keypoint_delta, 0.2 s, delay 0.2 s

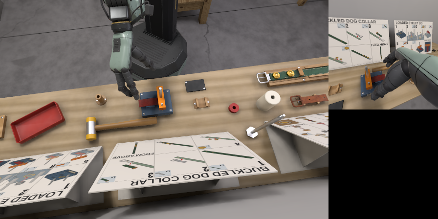R -80 574 313, 44 85 -27, -46 -5 -89, 104, tips 20 -7 149, 28 121 150, 6 111 150, -13 48 80. Base. Camera 708, -1 94 34, 100 1 0

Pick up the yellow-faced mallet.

R500500500505500510495499491t500495499i504505499m502515500r500500500 B500500500
